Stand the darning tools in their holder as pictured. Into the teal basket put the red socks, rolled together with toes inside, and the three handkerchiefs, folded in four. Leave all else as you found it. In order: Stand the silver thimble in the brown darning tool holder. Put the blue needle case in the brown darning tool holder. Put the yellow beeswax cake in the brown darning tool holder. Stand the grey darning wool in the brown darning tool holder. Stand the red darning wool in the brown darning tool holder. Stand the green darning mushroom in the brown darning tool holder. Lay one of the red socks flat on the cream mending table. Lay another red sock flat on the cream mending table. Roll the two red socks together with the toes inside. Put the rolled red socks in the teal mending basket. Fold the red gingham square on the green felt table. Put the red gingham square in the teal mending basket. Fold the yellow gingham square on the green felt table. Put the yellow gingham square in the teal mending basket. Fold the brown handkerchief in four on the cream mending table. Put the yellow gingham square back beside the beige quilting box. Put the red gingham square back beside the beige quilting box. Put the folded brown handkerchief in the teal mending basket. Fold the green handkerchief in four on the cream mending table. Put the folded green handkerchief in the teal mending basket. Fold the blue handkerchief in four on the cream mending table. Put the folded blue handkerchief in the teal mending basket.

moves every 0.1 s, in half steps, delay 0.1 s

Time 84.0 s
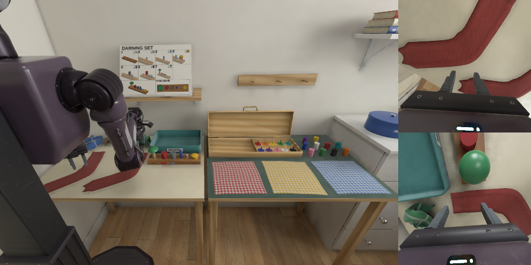C528 R409648485500600500492500400076e431604398 L344648438499600500585500553042e323602355

R486516515500504500500 L537502457500506500500
R489516513500504500500 L534504459500504500500
R491516512 L533504462499504498500
R492514510500504500500 L531502466499504498500e486496496
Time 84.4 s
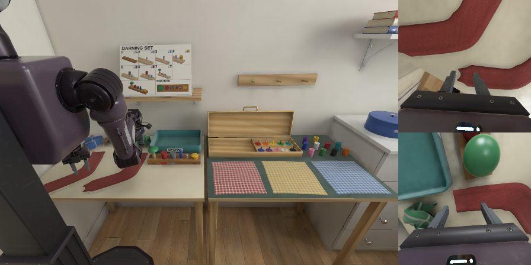C528 R406651489500600500488500401071e428603401 L352649429500600500587500549042e315600351

R495514508500504500494 L528502469500504500500e487498501
R499512505 L524502474
R499508503503502501494 L514500485
hold
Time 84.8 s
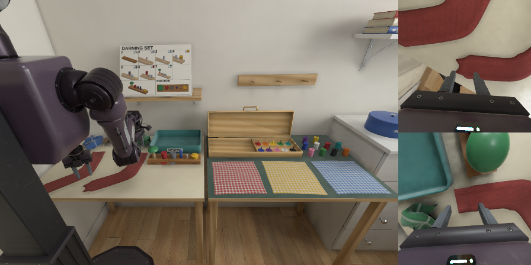C528 R405655491500600500486500401058e426603403 L358650423500600500588500547042e311599351

R501498497500500500494
hold
R501498497500500500494
hold
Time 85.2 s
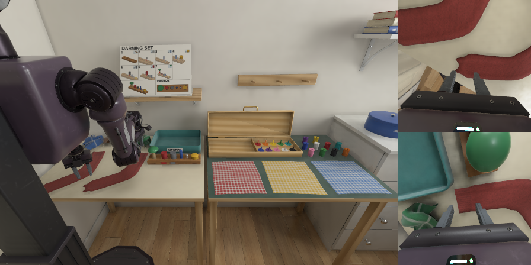C528 R405655491500600500486500401046e426603403 L358650423500600500588500547042e311599351

R501500497500500500496
R503498498 L502500499500502500500 B500500501
R508498498 L503500498 B500500503
R511498496500502500500 L504500500500502500500 B500500505
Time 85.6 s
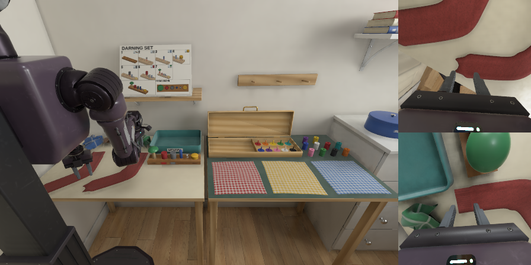C528 R405655491500600500486500401042e426603403 L358650423500600500588500547042e311599351

R513498495500504500500 L506500499500502500500 B500500507
R515498494500504500500 L509498499500504500500 B501500509
R517500493500504500500 L509498499500504500500 B501500510
R519500493500504500500 L509500499500504500500 B501500511
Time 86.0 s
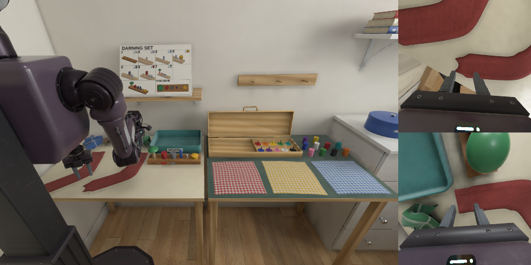C528 R405654491500600500486500401042e427603403 L358650423500600500588500547042e312600350

R523498491500504500500 L510500501500506500500 B500500513
R526498489500506500500 L512498500500506500500 B500500515
R528498488500508500500 L513498499502506499500 B501501516
R531498489500506500500 L516500500502508499500 B501501516
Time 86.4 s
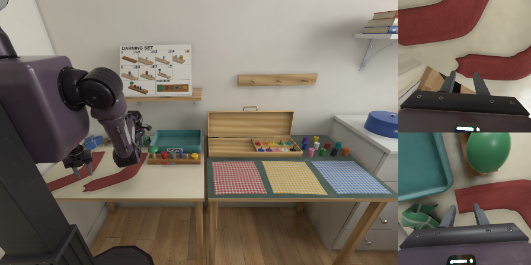C528 R405655491500600500486500401042e427604403 L358650423500600500588500547042e313601350

R531500489500506500500 L514500501500508500500 B501500518
R532500488500508500500 L516500500500508500500 B501500519
R537498488502508499500 L519498500500508500500 B501500520
R539500487500508500500 L519498500500508500500 B501500521
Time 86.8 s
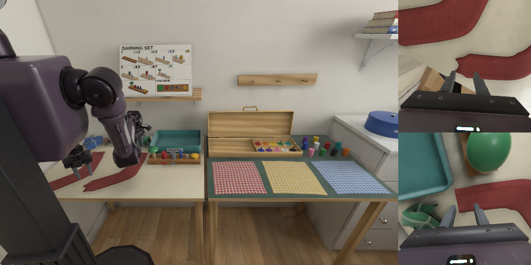C528 R405655491500600500486500401042e426605403 L358650423500600500589500547042e314601349

R539498487500508500500 L519500500500508500500 B501500522
R540498486499510498500 L517500501500508500500 B501501522
R540498486500510500500 L520498502500508500500 B501501523
R540500486500510500500 L519498500500510500500 B501500524
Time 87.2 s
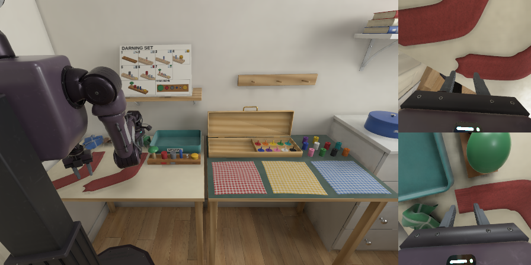C528 R406654491500600500486500401042e427605404 L358650423500600500588500547042e316603348

R540500486500508500500 L519500500500510500500 B501500524
R544498484500510500500 L522500501500510500500 B501500524
R544498484502510499500 L522500501502510499500 B501501524
R542498485501510497500 L521500499502510499500 B501501524
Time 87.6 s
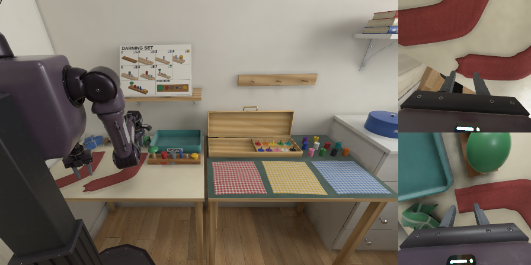C528 R405655491499600500486500401042e426606403 L358650423500600500588500547042e318603348

R540498486499510498500 L519498500500508500500 B501500524
R540498486500508500500 L520498502500508500500 B501500524
R543500486500508500500 L520500502500510500500 B501500523
R540500486500510500500 L519500500500510500500 B501500523
